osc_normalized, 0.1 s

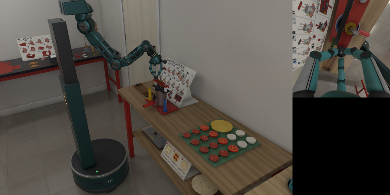R 477 -285 237, -1 0 -100, -99 17 1, 22, tips 0 -19 152, 17 10 152, -17 10 153. Base. Camera -345 -1714 906, 40 79 -46, 88 -48 -5

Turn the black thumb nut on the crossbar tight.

[0.000, -0.004, 0.000, -0.003, -0.004, 0.329, 0.70, 0.000, 0.000, 0.000, 0.000, 0.000, 0.000, 0.000, 0.000, 0.000, 0.000, 0.000, 0.000]
